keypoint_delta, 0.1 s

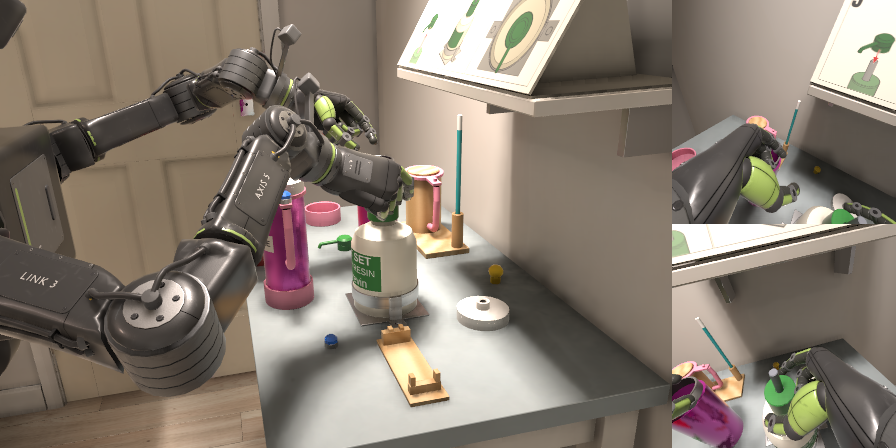R 57 264 820, 19 69 70, 96 1 -27, 37, tips 16 11 124, 24 81 126, 6 44 67, -10 41 59, -22 41 53. L 33 199 937, 61 67 -42, -57 1 -82, 24, tips 15 -20 124, 15 -75 125, 6 -43 74, -10 -40 66, -21 -39 60. Base. Camera 446, -2 34 94, 100 5 0

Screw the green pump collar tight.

R533500493441496488436496527t499501500i492500499m500500506r500500504l501498505 L500500498498499497503499505t500500500i500500500m500500500l501500499 B500500500
